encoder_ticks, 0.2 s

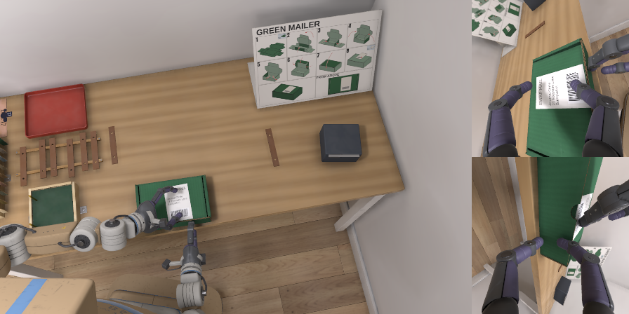R joints -3 25 -64 111 51 -34 5, 368 -142 41, 85 17 -50, 48 15 87, 22, tips 0 -20 146, 0 18 147. L joints 41 9 -77 95 -7 -54 102, 428 -83 105, 61 -52 -60, -78 -27 -56, 64, tips 0 42 146, 0 -38 147. Torso joints 555. Base. Camera 117 -313 1438, 34 5 -94, 15 -99 0
2014,2331,1316,3311,2625,1665,2106,22,0,-20,146,0,18,147,2511,2156,1168,3134,1973,1429,3204,64,0,42,146,0,-38,147,555,0,0,2048

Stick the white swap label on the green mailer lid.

2015,2330,1316,3310,2624,1664,2107,29,0,-20,146,0,26,148,2511,2155,1164,3132,1976,1429,3202,67,0,45,147,0,-38,147,555,0,0,2048
